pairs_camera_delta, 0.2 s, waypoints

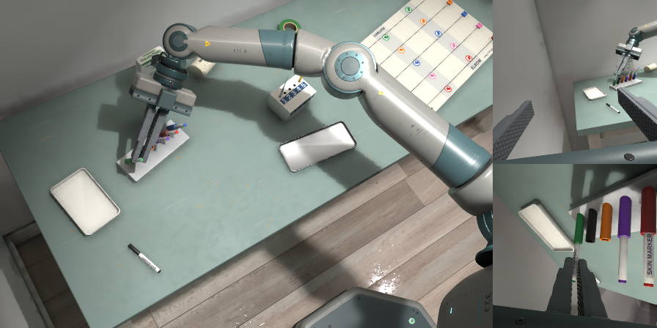R -229 -19 1134, -39 89 23, 85 25 45, 8. L -119 429 791, -53 -76 37, 84 -40 37, 128. Camera 1133, 15 -42 -89

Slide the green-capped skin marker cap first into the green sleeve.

R: position x=-3 y=+0 z=+7 rotation rx=+0.0 ry=+0.0 rz=+0.1 grip=-8 | L: position x=+0 y=+0 z=+0 rotation rx=+0.0 ry=-0.1 rz=+0.0
